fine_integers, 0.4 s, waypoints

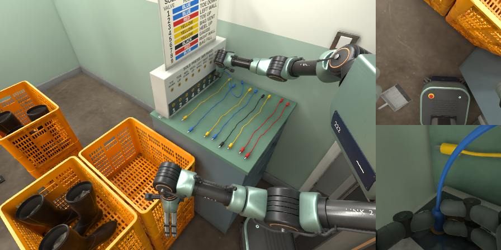R 403 -835 73, -11 -68 -73, 44 62 -64, 6, tips 0 -12 130, 12 10 132, -12 12 132. L 614 84 56, 0 0 -100, 0 -100 0, 126, tips 0 75 145, 12 -74 147, -12 -74 147. Base. Camera 528 388 823, 6 -69 -72, -100 -7 -2
40304,-83506,7260,7168,27698,-11285,611,0,-1216,13004,1152,998,13168,-1151,1211,13231,61374,8378,5567,-31412,-26,15,12610,0,7515,14544,1152,-7409,14653,-1151,-7409,14653,0,0,0

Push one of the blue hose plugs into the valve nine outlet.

40107,-83373,7231,7129,27628,-11267,0,0,-919,12609,1152,895,12771,-1151,804,12736,61553,8250,5448,-31399,-30,37,12610,0,7516,14543,1151,-7410,14652,-1152,-7410,14652,33,-31,10
